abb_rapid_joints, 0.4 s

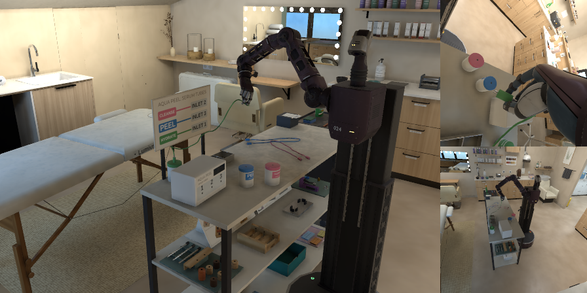R joints 13 145 -88 91 13 78 19, 122 -532 1225, 21 -18 -96, 42 91 -8, 5, tips 13 29 104, 20 51 105, 1 43 105, -8 36 47, -18 35 42. Torso joints 793. Base. Camera 1575 700 1713, -67 -65 -35, -69 72 0
MoveAbsJ [12.9,144.9,-87.7,91.2,12.7,77.8,18.7], vmax, fine, tool0;
g_MoveTo 4.7;
Set_thumb [13.0,29.5,104.0];
Set_index [20.4,51.0,105.0];
Set_middle [1.2,42.5,105.0];
Set_ring [-8.1,35.9,46.8];
Set_little [-18.4,35.0,42.4];
Set_torso [792.9];
Set_base [0.0,0.0,0.0];

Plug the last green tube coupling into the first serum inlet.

MoveAbsJ [13.0,145.1,-87.3,91.2,12.2,77.8,18.1], vmax, fine, tool0;
g_MoveTo 0.1;
Set_thumb [15.3,48.3,96.9];
Set_index [18.5,40.9,101.4];
Set_middle [3.9,33.1,99.7];
Set_ring [-8.1,36.0,46.6];
Set_little [-17.9,34.3,43.0];
Set_base [-0.1,0.0,0.0];
